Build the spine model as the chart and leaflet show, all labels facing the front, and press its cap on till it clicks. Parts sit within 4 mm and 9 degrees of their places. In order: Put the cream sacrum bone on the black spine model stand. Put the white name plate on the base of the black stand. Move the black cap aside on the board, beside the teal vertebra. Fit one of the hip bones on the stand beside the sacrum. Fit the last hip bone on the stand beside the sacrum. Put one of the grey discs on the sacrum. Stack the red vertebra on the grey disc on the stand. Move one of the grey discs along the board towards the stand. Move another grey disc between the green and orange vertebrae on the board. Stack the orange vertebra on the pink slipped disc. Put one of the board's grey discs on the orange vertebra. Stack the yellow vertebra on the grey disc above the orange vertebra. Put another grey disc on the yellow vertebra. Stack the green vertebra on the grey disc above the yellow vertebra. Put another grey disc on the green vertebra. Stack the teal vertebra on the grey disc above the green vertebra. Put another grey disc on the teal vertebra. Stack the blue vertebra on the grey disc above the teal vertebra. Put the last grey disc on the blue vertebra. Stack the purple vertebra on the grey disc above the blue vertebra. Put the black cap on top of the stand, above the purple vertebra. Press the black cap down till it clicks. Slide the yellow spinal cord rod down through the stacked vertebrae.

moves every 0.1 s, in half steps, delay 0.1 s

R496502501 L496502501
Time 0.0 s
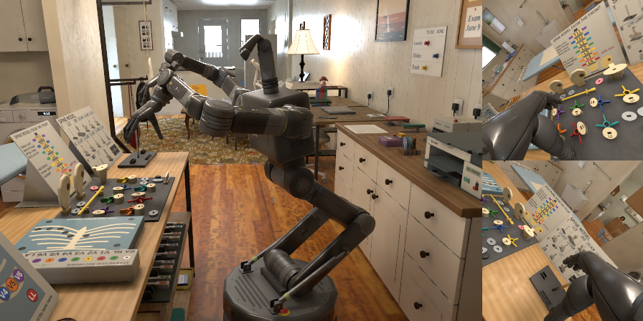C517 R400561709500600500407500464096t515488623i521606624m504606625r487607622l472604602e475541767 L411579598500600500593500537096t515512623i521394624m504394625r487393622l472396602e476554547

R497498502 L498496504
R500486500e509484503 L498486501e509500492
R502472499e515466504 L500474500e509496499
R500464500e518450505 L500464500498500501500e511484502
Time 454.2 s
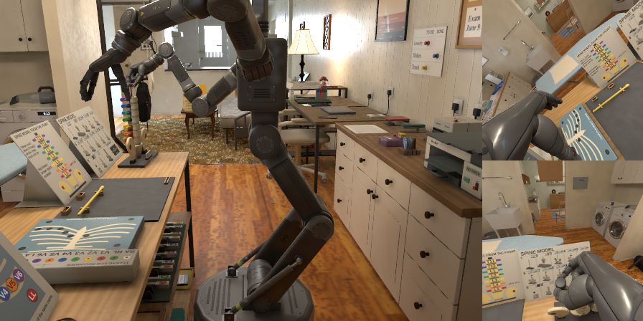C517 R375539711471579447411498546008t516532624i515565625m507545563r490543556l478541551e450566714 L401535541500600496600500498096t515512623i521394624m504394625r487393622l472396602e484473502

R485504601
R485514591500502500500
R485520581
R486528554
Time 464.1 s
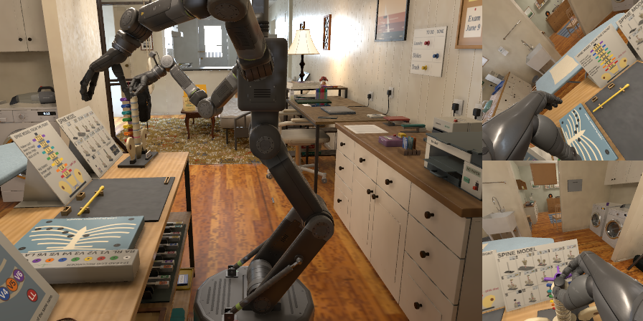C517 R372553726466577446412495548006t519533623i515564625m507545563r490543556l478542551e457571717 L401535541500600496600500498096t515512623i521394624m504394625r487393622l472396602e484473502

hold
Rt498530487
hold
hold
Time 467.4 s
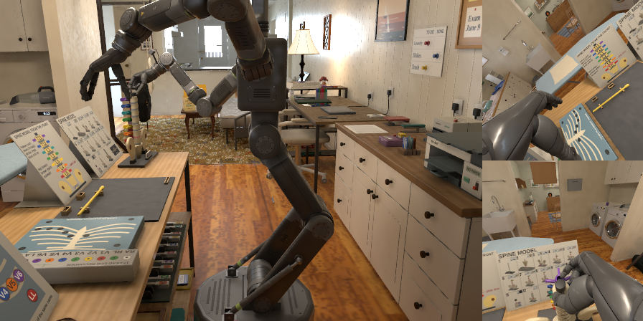C517 R372549726466579448413494549018t515524624i515569625m507543574r490540566l478539560e455569718 L401535541500600496600500498096t515512623i521394624m504394625r487393622l472396602e484473502

R495478496542508498500
R495480493552510498500
R495482493555510496500
R494484495549508497500
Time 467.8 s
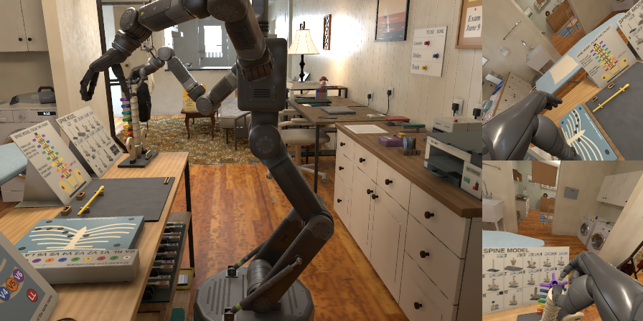C517 R372544726466591478415480549018t515524624i515569625m507543574r490540566l478539560e454566722 L401535541500600496600500498096t515512623i521394624m504394625r487393622l472396602e484473502

R492488496539506497500
R493494497526504499500
R494496499516502499500
R496500501509502499500
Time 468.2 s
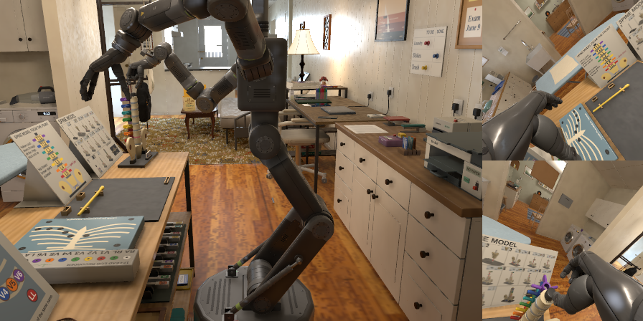C517 R372541726466594504417468546018t515524624i515569625m507543574r490540566l478539560e454564723 L401535541500600496600500498096t515512623i521394624m504394625r487393622l472396602e484473502

hold
R494502502
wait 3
Rt504502501i500504501m499500501
Rt528515498i500521500m499501514r500499507l500500501
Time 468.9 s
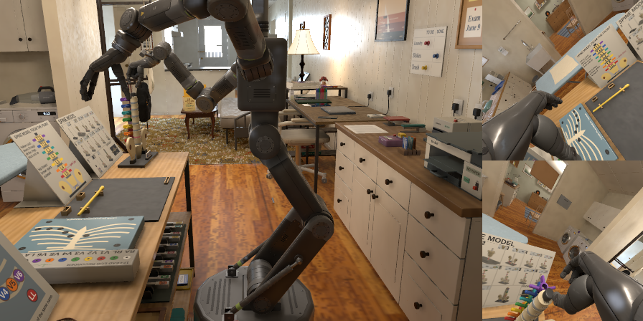C517 R372541726467594507417467546017t515524624i515569625m507543574r490540566l478539560e454563723 L401535541500600496600500498096t515512623i521394624m504394625r487393622l472396602e484473502

Rt548535485i501548491m497529546r498506532l500500516
Rt547553468i510563476m497582544r494546553l492522540
Rt521560456i509552472m499602516r488596531l483564537
Rt496549461i509527481m501579487r491593504l481577513
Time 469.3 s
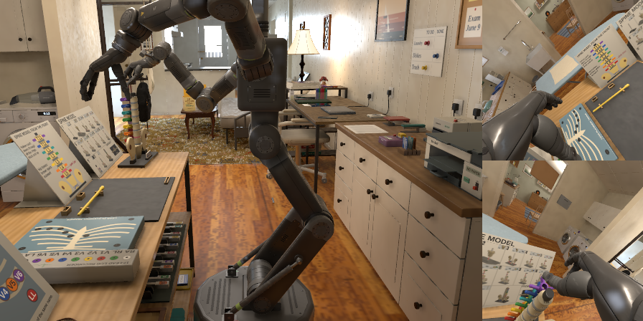C517 R372541726467594507417467546035t570574597i522633607m503614625r482581621l472560600e454563723 L401535541500600496600500498096t515512623i521394624m504394625r487393622l472396602e484473502

Rt487529478i505510490r499562479l487558490
Rt495509493i501499501m500507494l496522488
Rt497494505i494478519m499480512r501498501
Rt493478513i491445530m499433515r504452520l502480511
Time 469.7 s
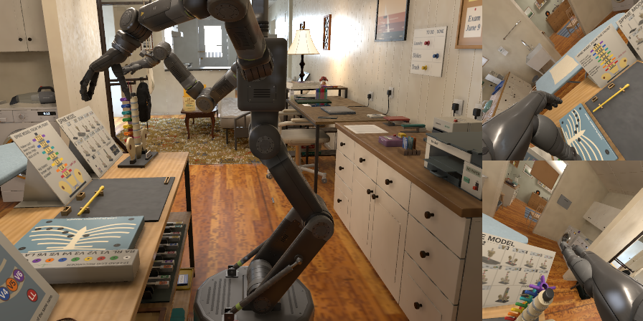C517 R372541726467594507417467546028t560601576i526641600m504647608r481643600l460616591e454563723 L401535541500600496600500498096t515512623i521394624m504394625r487393622l472396602e484473502

Rt481465512i492419523m501403483r507409501l511443508
Rt470455502i497432509m503421457r509410463l517426478
Rt472462495i500461499m502462456r506446451l514445462
Rt480475493i501486497r503485466l509479463
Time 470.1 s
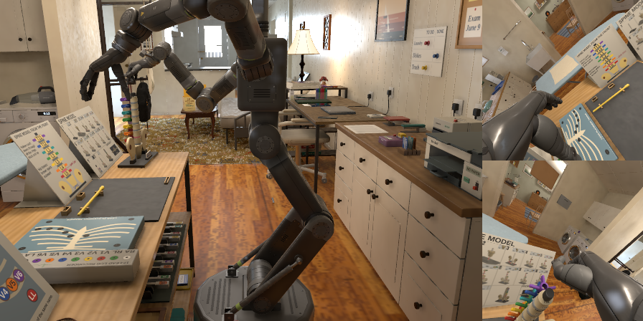C517 R372541726467594507417467546000t532556586i517556627m506545584r490541581l474541578e454563723 L401535541500600496600500498096t515512623i521394624m504394625r487393622l472396602e484473502

Rt492490497m500498493l504497485
Rt496496497i500495499m500499495r500500494l501500494
R494506502i500496499m500500496r500500495l500500496
R494512502i500496499
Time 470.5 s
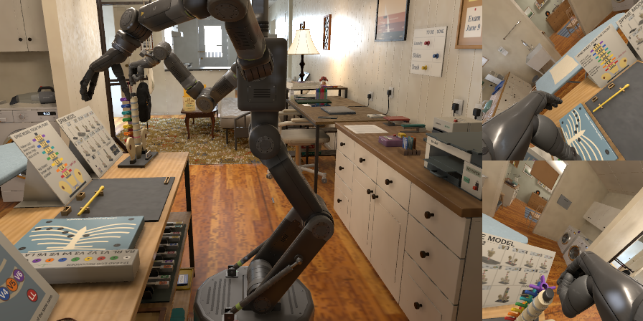C517 R372541726467594507417467546000t522545581i517550625m506543575r490540568l477539561e454563723 L401535541500600496600500498096t515512623i521394624m504394625r487393622l472396602e484473502

R494520502
R494528502t499500500
R496528501
R496520501
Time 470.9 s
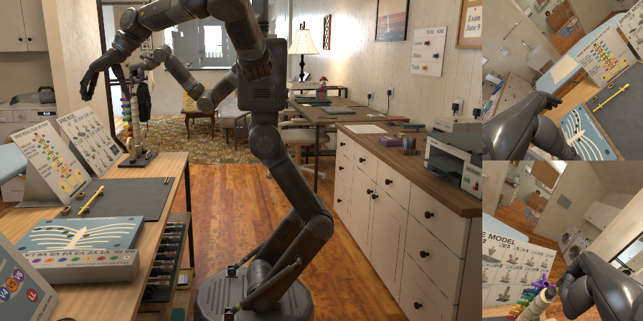C517 R372545726467594507417468546000t521544580i517548624m506544574r490540566l477539560e456566723 L401535541500600496600500498096t515512623i521394624m504394625r487393622l472396602e484473502

R494510502
hold
hold
hold
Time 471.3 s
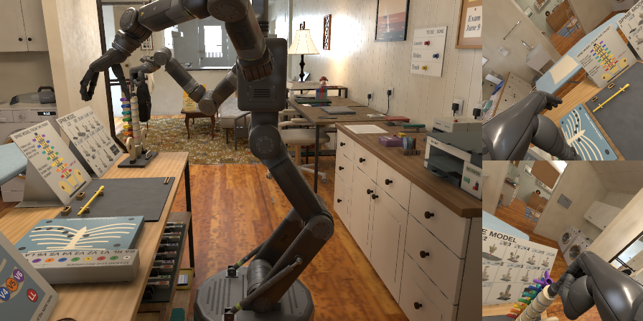C517 R372547726467594507417467546000t521544580i517548624m506544574r490540566l477539560e457567723 L401535541500600496600500498096t515512623i521394624m504394625r487393622l472396602e484473502

R494506502
R493510500
R493512500
R493512500
R494512502
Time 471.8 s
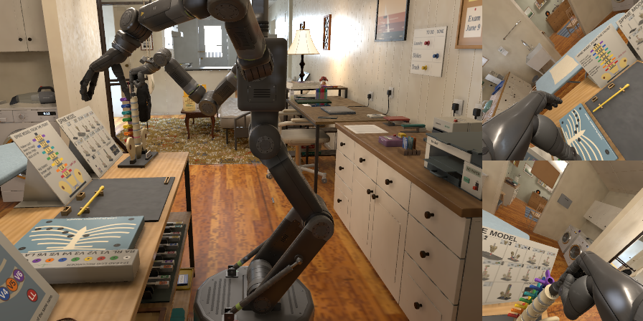C517 R371548725467594507417468546000t521544580i517548624m506544574r490540566l477539560e457567722 L401535541500600496600500498096t515512623i521394624m504394625r487393622l472396602e484473502

R494512502
R494514502i500499500
R494516502
Ri500499500
